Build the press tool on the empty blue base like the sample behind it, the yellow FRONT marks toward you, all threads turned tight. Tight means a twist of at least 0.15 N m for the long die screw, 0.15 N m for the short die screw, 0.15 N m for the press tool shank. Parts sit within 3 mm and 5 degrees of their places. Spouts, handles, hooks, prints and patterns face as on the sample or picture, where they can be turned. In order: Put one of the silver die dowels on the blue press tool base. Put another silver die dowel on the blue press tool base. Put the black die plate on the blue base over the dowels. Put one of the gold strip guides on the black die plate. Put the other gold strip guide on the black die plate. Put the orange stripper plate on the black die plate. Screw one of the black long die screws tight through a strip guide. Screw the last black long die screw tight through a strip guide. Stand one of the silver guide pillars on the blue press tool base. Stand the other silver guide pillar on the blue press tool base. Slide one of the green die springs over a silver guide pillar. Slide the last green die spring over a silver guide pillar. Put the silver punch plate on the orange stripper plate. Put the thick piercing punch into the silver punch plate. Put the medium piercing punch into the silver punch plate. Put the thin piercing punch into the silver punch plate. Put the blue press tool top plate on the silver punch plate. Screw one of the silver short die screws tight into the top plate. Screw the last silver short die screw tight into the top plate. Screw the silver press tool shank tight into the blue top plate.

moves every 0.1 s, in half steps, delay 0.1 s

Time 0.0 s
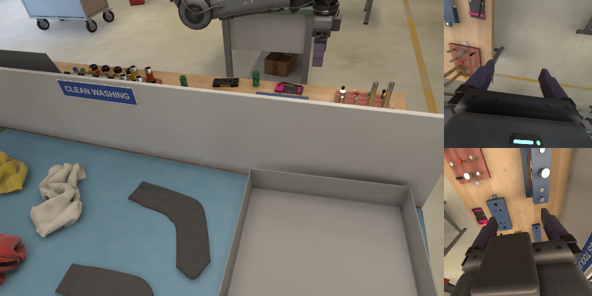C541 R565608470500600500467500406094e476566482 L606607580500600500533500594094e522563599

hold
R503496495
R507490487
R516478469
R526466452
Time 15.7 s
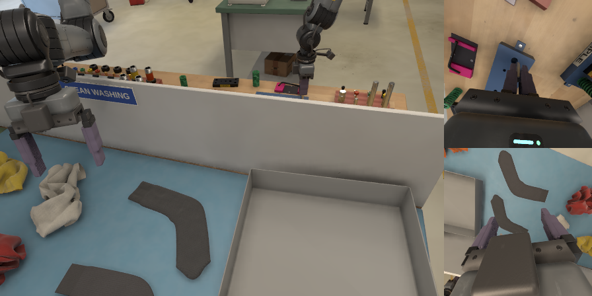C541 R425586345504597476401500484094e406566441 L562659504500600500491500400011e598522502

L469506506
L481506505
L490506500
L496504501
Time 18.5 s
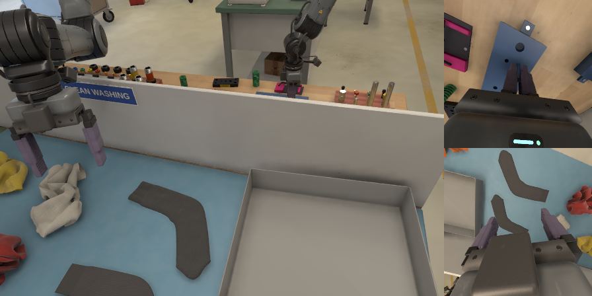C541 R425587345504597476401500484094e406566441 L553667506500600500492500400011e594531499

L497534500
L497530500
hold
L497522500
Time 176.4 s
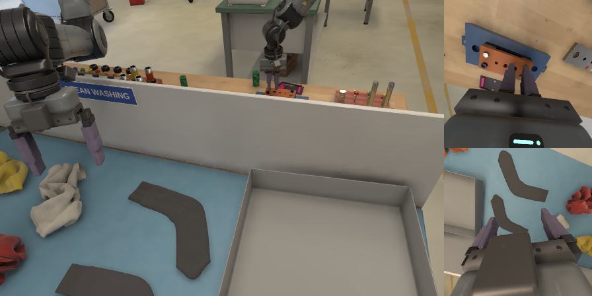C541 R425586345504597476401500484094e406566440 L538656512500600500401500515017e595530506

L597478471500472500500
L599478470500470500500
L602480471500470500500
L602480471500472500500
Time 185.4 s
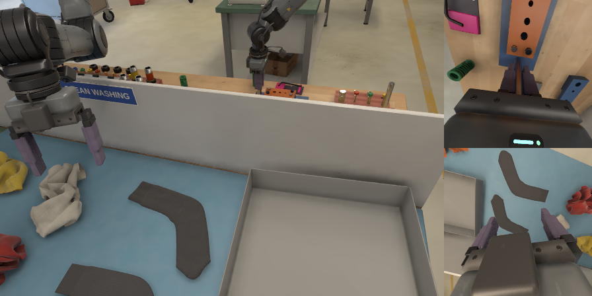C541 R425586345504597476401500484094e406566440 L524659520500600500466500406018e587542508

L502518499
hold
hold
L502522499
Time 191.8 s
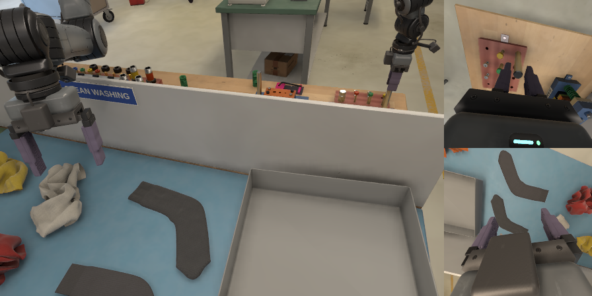C541 R425586345504597476401500484094e406566441 L635649483500600500466500406031e601514503

L500554500
L500542500
L501530502
L500520500
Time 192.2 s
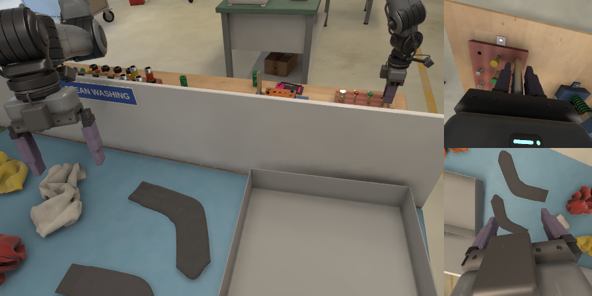C541 R425586345504597476401500484094e406566441 L635661483500600500466500406031e597526498

L500510500
L500504500
L500502500
hold
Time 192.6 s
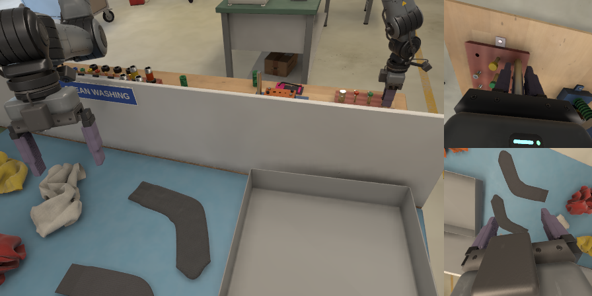C541 R425586345504597476401500484094e406566441 L635664483500600500466500406031e595529497

L500500500500500500470
hold
hold
hold
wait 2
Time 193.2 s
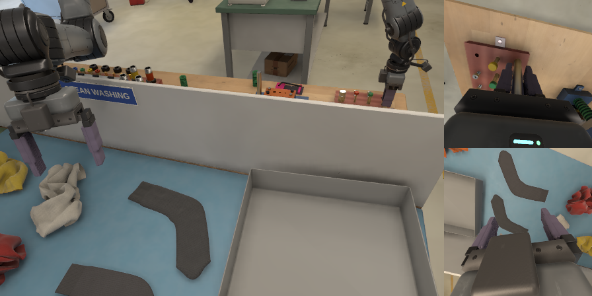C541 R425586345504597476401500484094e406566441 L635664483500600500466500406019e595529497

hold
hold
L500488500
L500472500
L503448500
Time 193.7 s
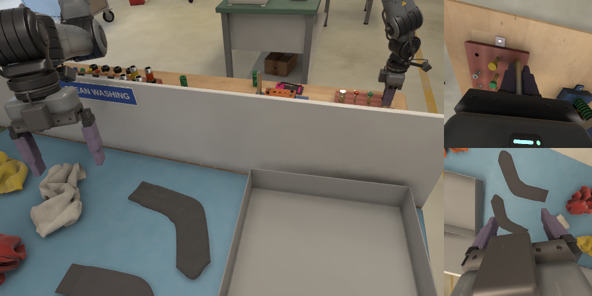C541 R425586345504597476401500484094e406566441 L635663483501600500466500406018e595528497

L496436501
L466448512
L432474523
L410494531
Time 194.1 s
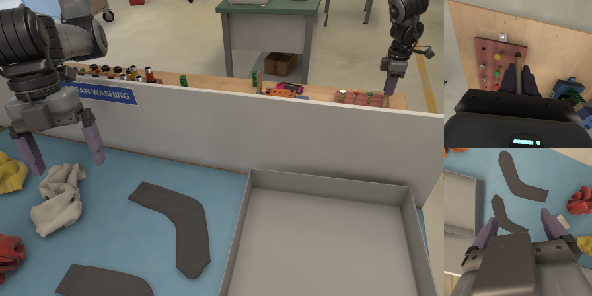C541 R425586345504597476401500484094e406566441 L632652484501600500466500406018e601515503

L404500530
L402504531
L401504533
L399504534
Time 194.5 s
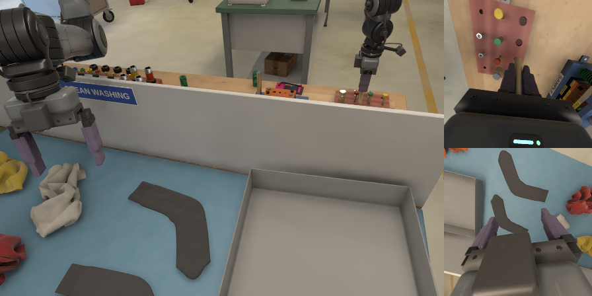C541 R425586345504597476401500484094e406566441 L611652490501600500466500406018e602509508

L399504534
L401504533
L401504533
L402506531
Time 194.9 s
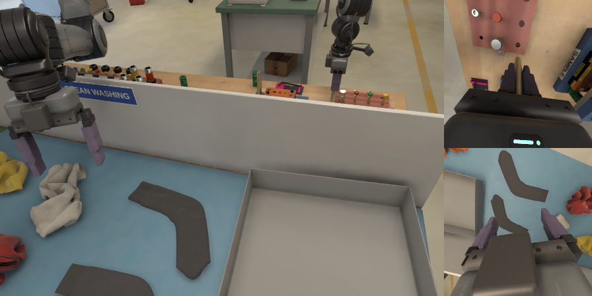C541 R425586345504597476401500484094e406566441 L589653498501600500466500406018e602509510

L408506529
L427506524
L446506519e494524489
L463506511
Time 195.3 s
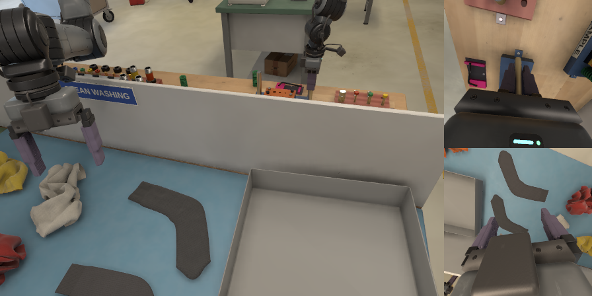C541 R425586345504597476401500484094e406566441 L569654504501600500466500406018e600514510

L477506503
L489504506
L497504502
hold
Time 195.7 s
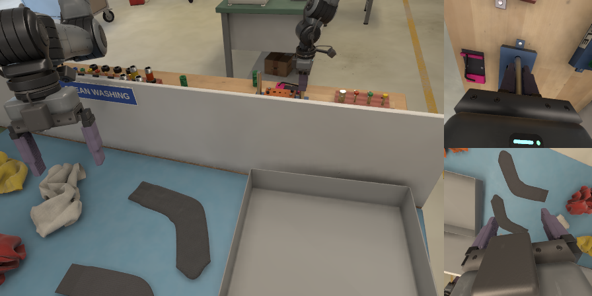C541 R425586345504597476401500484094e406566441 L564656506500600500466500406018e599518508

hold
L500498500
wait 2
L500502500
L500508500
L500510500
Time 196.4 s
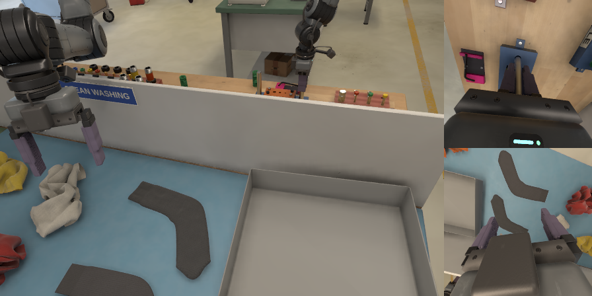C541 R425586345504597476401500484094e406566441 L563657506500600500466500406018e599518508

L502508499
L500506500
hold
hold
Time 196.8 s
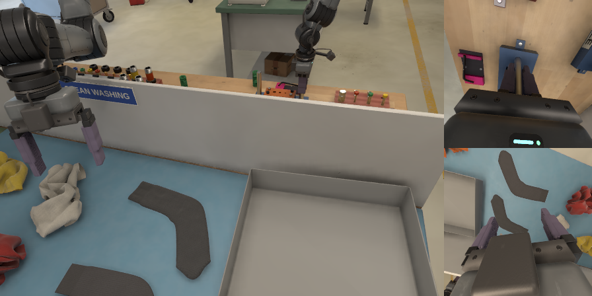C541 R425586345504597476401500484094e406566441 L564658506500600500466500406018e599520508

L500510500
L500516500
L497520500
L497526500
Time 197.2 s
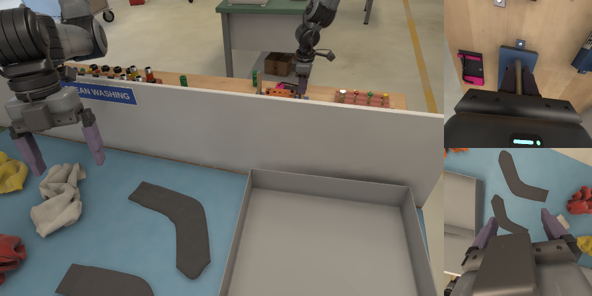C541 R425586345504597476401500484094e406566441 L564659506500600500466500406018e598521508

L497530500
L497534500
L496536498
L494536499
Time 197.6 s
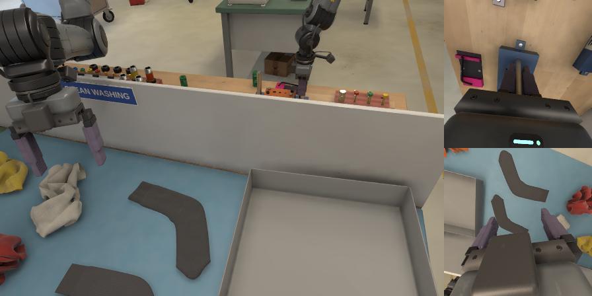C541 R425586345504597476401500484094e406566441 L564661506500600500466500406018e598523507

L494530499
L494530499
L494530499
hold
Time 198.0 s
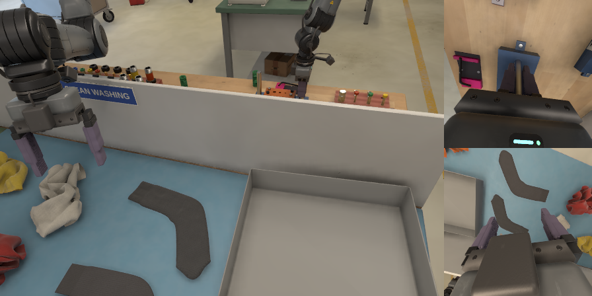C541 R426586345504597476401500484094e406566441 L564663506500600500466500406018e597524507

hold
L497514500
L500504500500500500510
L500500500500500500508
hold
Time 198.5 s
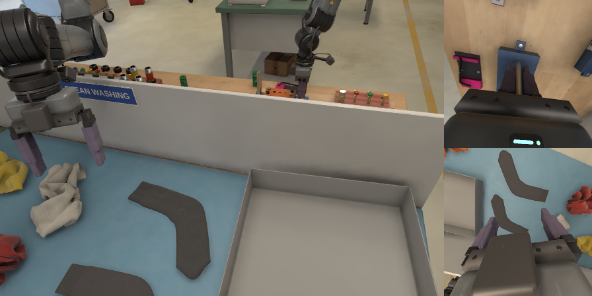C541 R425586345504597476401500484094e406566441 L564663506500600500466500406018e597524507

hold
hold
hold
hold
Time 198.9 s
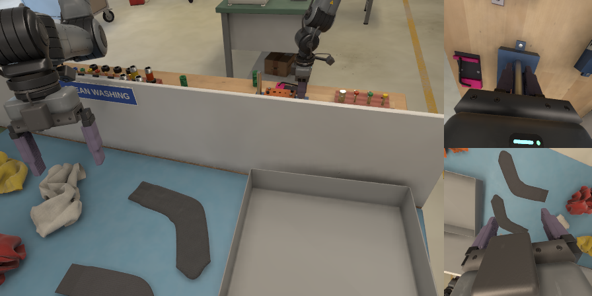C541 R425586345504597476401500484094e406566441 L564663506500600500466500406026e597524507

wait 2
L500488500
L500470500
L502446499
L500428500
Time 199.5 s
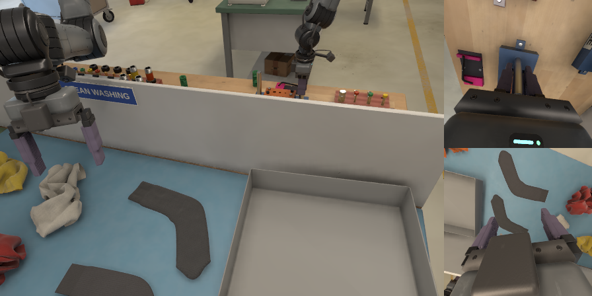C541 R425586345504597476401500484094e406566441 L563658506500600500466500406026e598521508

L500418500
L500418503
L490428513
L478448527500500500521
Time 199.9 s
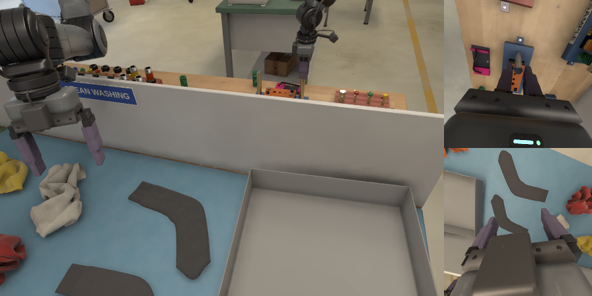C541 R425586345504597476401500484094e406566441 L563640506501600500466500406026e602506513

L461486551
L448518569
L440532578
L441536583
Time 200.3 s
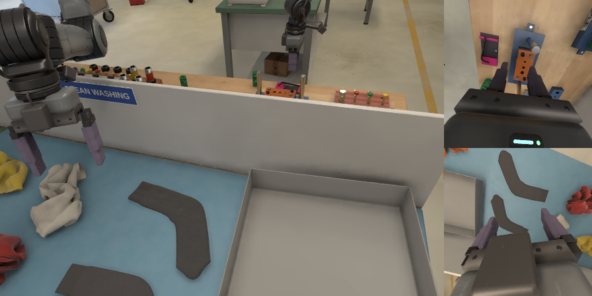C541 R425586345504597476401500484094e406566441 L554639518501600500466500406047e602505515

L439538584e477588500
L438538582e470592504
L438538580e462590513
L439536581e455586520
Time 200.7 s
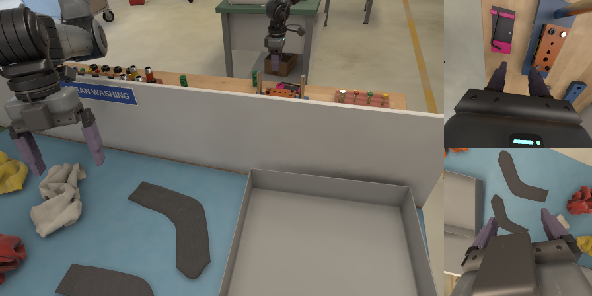C541 R425586345504597476401500484094e406566441 L541647537500600500466500406047e596524515

L441536577e449580525
L446536573e446572528
L456532560
L466526545
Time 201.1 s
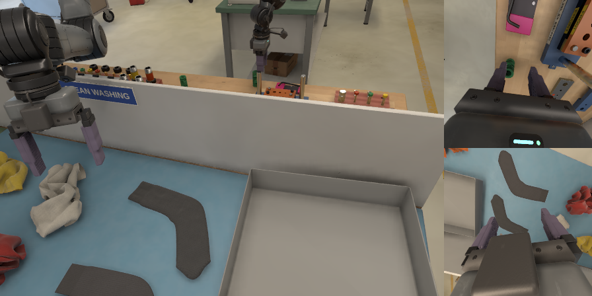C541 R425586345504597476401500484094e406566440 L528655553500600500466500406047e585542521

L478518527
L488514517
L495510507
L497506502
